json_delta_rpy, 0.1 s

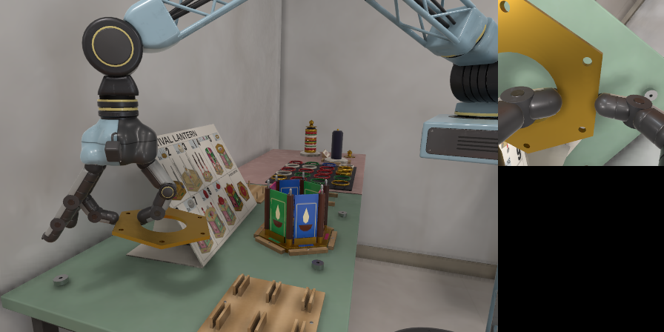R 553 717 147, 2 0 -100, 69 72 1, 29, tips 0 -30 160, 30 107 171, 0 23 159, -30 98 174. Camera 88 1027 357, 55 -81 -21, -82 -57 0

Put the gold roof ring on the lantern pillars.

{"arm": {"position": {"x": -5.9, "y": -21.5, "z": 10.1}, "rotation": {"roll": -0.3, "pitch": 0.7, "yaw": 1.6}, "grip": 0.09}}
